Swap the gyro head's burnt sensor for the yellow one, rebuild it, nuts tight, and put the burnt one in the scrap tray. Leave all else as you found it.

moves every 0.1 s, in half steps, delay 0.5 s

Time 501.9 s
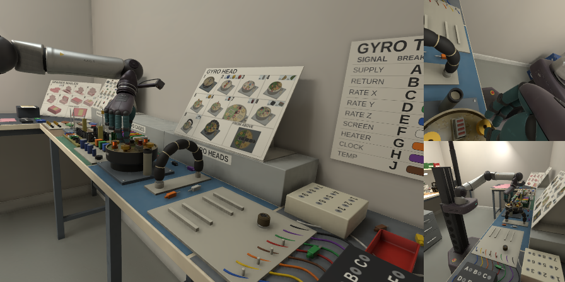C513 R437542430500600500503500400009t515537624i525563627m506558626r490540566l479539559e357488414

R496508494500412500500
R494506494502374500500
R496502494500360498500e390442423
R500498494500356498500
R500498494500356498500
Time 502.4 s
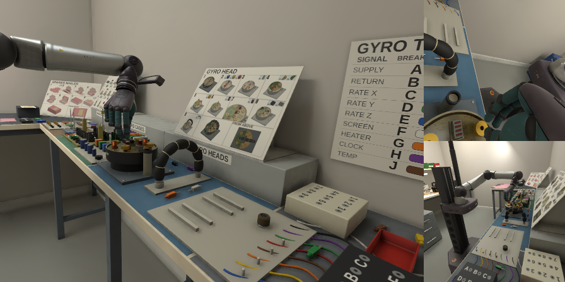C513 R437541430500600500504500400004t515537624i524557625m506556625r490540566l479539559e357487414

R500498494500358498500
R500500494502360498500
R500500494502370498500
R502502494502380498500
R502500496502392498500
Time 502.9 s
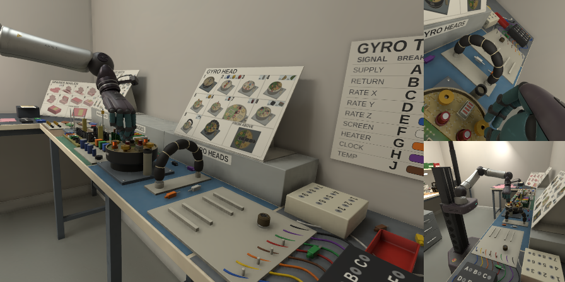C513 R436542430499600500583501444004t515537624i524557625m506556625r490540566l479539559e338476401

R502498498504410498500e643418394
R500494500504426498500
R500494498504436498500e598468433
R502492498502440498500
R504494498502440500500e571488460
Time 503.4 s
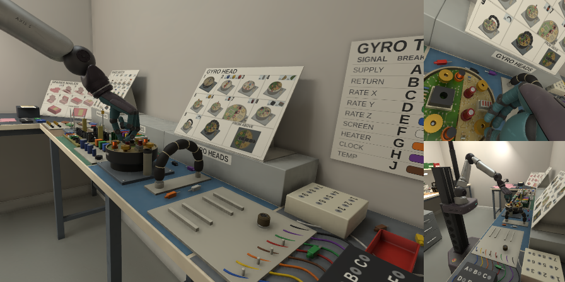C513 R436542429498600499593502538004t515537624i524557625m506556625r490540566l479539559e348446376

R502494498502438500500
R502496500502434500500
R502494500504430500500
R502496498502424500500
R502498498502402500500
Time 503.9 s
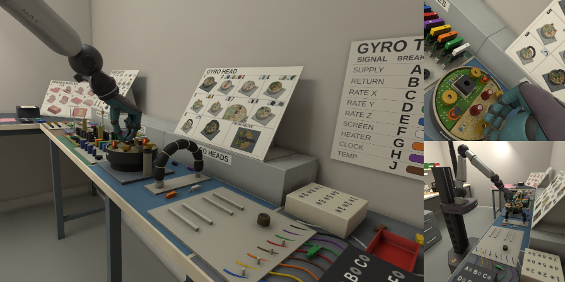C513 R437542429500600499560501580004t515537624i524557625m506556625r490540566l479539559e374434358

R502500498502380500500e570526552
R504500500502364500500
R504500500500358500500
R502500498500356500500
R502502496498356500500
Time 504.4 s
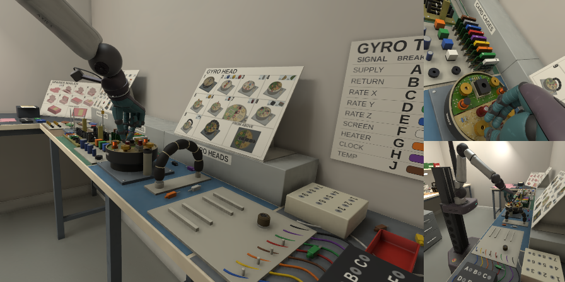C513 R437542429500600499512501599004t515537624i524557625m506556625r490540566l479539559e386434354

R500508496498356500500e562564576
R500516498496356500500e546566579
R500526500496356500500e530566579
R500532500496378500500
R500528498498458500500e503528536
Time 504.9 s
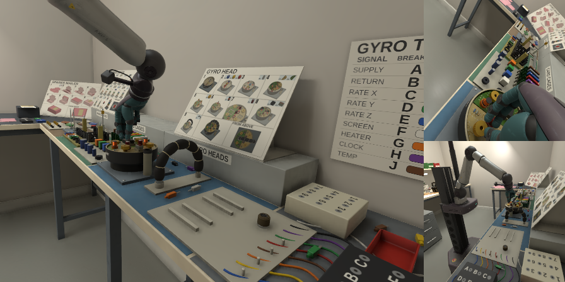C513 R437541430501600501422500562004t515537624i524557625m506556625r490540566l479539559e402442366

R500520496498544500500e494496498
R502512494498606498500e487472468
R504512494498628498500i500501501e481460453
R504510494498634500500m500502501e468452447
R504510494498634500500i500502502
